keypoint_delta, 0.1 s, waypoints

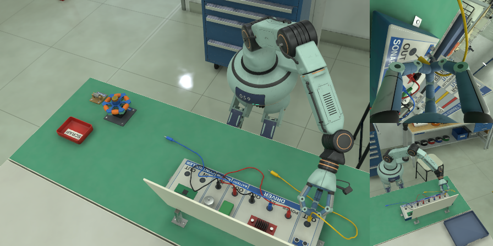R 294 1087 534, -40 55 -73, -28 -84 -47, 0, tips 0 -9 130, 8 0 135, -8 1 134. Base. Camera 1191, -7 75 66, 100 9 0

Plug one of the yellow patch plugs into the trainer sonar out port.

R501508499506516508495484490t500514488i471488470m528488471 B500500500
